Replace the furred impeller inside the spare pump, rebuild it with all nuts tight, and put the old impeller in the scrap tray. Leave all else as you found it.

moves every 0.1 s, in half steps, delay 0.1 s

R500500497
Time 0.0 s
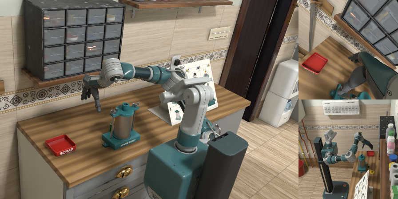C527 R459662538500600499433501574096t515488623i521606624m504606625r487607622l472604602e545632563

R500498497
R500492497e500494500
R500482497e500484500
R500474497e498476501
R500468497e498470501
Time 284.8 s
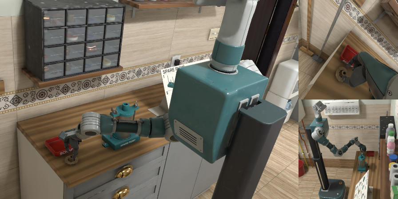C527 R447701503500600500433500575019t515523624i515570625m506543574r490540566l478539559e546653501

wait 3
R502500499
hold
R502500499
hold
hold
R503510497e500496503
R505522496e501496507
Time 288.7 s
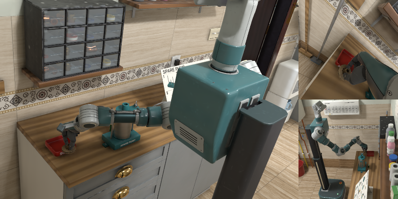C527 R442697510500600501433499574005t515533624i515562625m507544563r490542556l478541551e542646510

R448506562e446440519
R462502545500500500500e455448512
R478498526e470466504
R491498511e486484502
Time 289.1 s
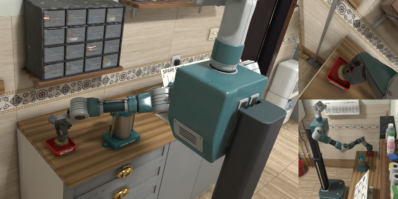C527 R432698522500600500432500574005t515533624i515562625m507544563r490542556l478541551e532634514

hold
hold
hold
R502502499
R502506499
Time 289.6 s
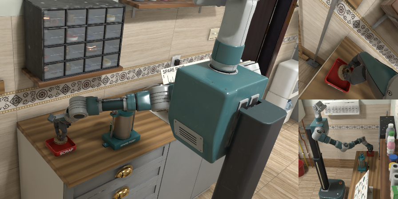C527 R431698523500600501433500574005t515533624i515562625m507544563r490542556l478541551e530632515

R500510497e493492498
R500510497e490488501
R500510497e491488502
R503512497e492492499
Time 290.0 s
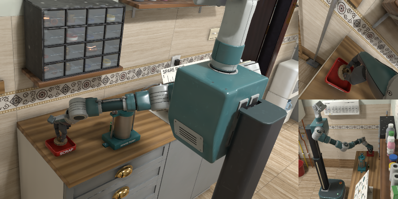C527 R431700523500600501433500574005t515533624i515562625m507544563r490542556l478541551e530631515

R502510499e493492498
R500508497e492492496
R500510497e493496495
R502510499
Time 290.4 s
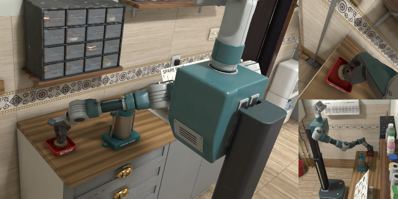C527 R431702523500600501433500574005t515533624i515562625m507544563r490542556l478541551e529630515

R502512499
R503512497
R503512497
R502510499
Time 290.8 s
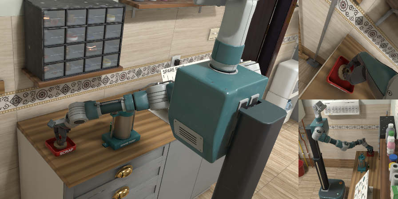C527 R431705523500600500433500574005t515533624i515562625m507544563r490542556l478541551e528630514

R500510497
R500510497
R502508499
R502498499
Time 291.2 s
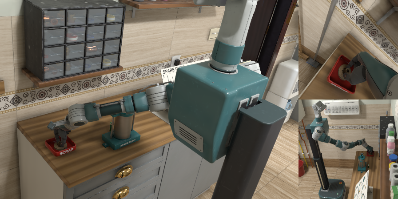C527 R431706523500600501433499574005t515533624i515562625m507544563r490542556l478541551e528631512

hold
hold
hold
hold
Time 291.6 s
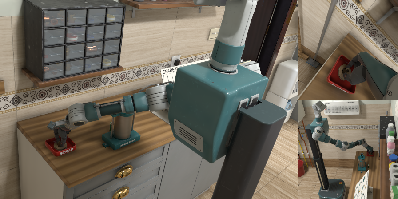C527 R431706523500600501433500574005t515533624i515562625m507544563r490542556l478541551e528631512

hold
Rt501504499i500496499r500501500
Rt500499500i500499500r500500499
Ri500501500r500499500
Rt500499500i500502500r500499500
Rt500498500i500502500
Rt500497500i500503500r500501500
Rt500492500i500506500m500500502r500499502l500500502
